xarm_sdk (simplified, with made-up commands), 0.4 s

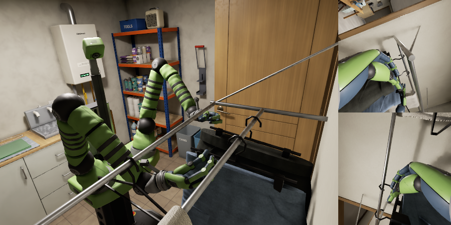R 700 -128 1358, 47 77 44, 85 -52 0, 26, tips 15 21 147, 23 61 143, 6 62 144. L 568 119 1360, 30 -93 23, -95 -29 5, 26, tips 15 -20 147, 23 -61 143, 6 -62 143. Camera 941 -600 1723, -58 72 -37, 80 60 -8
right.set_servo_cartesian([700.3, -128.4, 1357.5, 0.2, -63.8, -121.6])
right.set_gripper_position(187)
right.move_thumb(15.2, 20.6, 146.7)
right.move_index(22.6, 61.3, 143.4)
right.move_middle(5.7, 61.8, 143.8)
left.set_servo_cartesian([567.5, 119.1, 1359.9, 12.1, -76.4, 95.3])
left.set_gripper_position(185)
left.move_thumb(15.2, -20.4, 147.0)
left.move_index(22.8, -60.7, 143.4)
left.move_middle(6.0, -61.5, 143.5)

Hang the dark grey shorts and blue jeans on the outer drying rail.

right.set_servo_cartesian([754.3, -129.7, 1357.2, -0.3, -63.9, -121.4])
right.set_gripper_position(188)
right.move_thumb(15.3, 20.5, 146.7)
right.move_index(22.6, 61.4, 143.3)
right.move_middle(5.7, 61.7, 143.7)
left.set_servo_cartesian([679.1, 114.1, 1357.2, 1.2, -64.9, 108.4])
left.set_gripper_position(190)
left.move_thumb(15.3, -20.1, 147.0)
left.move_index(22.9, -60.9, 143.5)
left.move_middle(6.0, -61.7, 143.5)
